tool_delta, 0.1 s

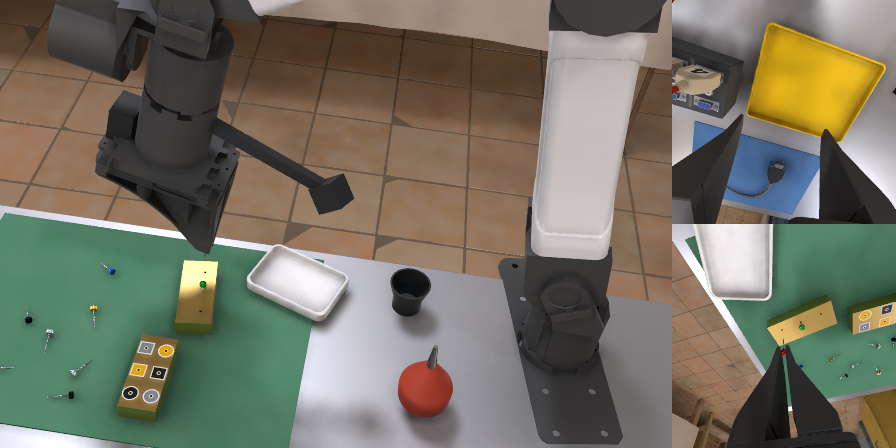R -69 548 516, -20 98 1, -22 -4 -98, 5. L -71 493 -143, 5 100 4, -2 4 -100, 75. Camera 609, 5 71 70, 100 -8 0

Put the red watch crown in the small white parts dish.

R501500497500500500499
